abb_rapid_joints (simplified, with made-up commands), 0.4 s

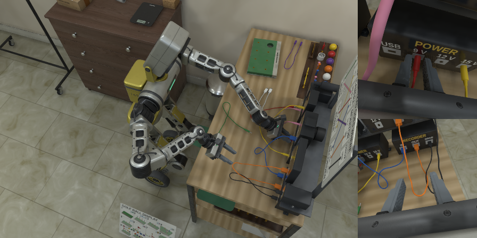R joints 125 63 -124 131 44 -62 -96, 500 -241 1005, 82 -2 -57, -2 -100 0, 45. L joints 83 -1 -105 39 -136 41 71, 739 27 867, 82 -1 -57, -2 -100 0, 21. Torso joints 346. Base. Camera 582 -847 2292, -26 47 -84, 93 37 -7
T_ROB_R: MoveAbsJ [124.8,62.7,-123.5,130.6,44.4,-62.0,-96.0], v10, fine, tool0;
T_ROB_R: g_MoveTo 44.6;
T_ROB_L: MoveAbsJ [83.0,-1.4,-105.5,39.3,-136.2,40.7,71.2], v10, fine, tool0;
T_ROB_L: g_MoveTo 20.6;
Set_torso [346.3];
Set_base [0.0,0.0,0.0];

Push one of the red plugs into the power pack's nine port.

T_ROB_L: MoveAbsJ [85.2,2.6,-105.7,48.9,-138.5,44.9,75.5], v100, fine, tool0;
